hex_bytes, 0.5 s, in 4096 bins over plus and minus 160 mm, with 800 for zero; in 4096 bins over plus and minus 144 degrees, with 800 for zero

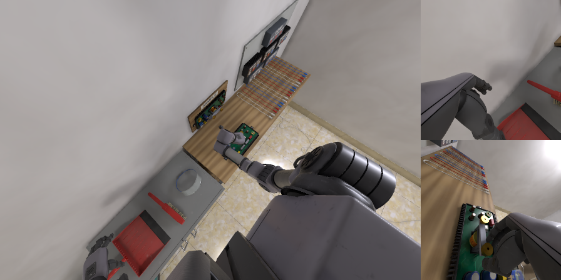R 176 909 346, 1 100 -1, 94 0 33, 29, tips 12 24 124, 22 69 126, 5 65 125, -12 43 56, -28 40 51. L -385 691 -214, -9 100 -2, 63 4 -78, 96, tips 15 12 123, 26 -105 124, 5 -106 125, -16 -106 122, -40 -102 103. Base. Camera 1805, 0 93 36, 100 0 0

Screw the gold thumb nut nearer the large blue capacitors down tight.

7F57EA7FC80180347CAC98108298008008008008007F18078057F78508067F58348008008008008008000008008008008008008008008008008008008008008008007FC7FD800
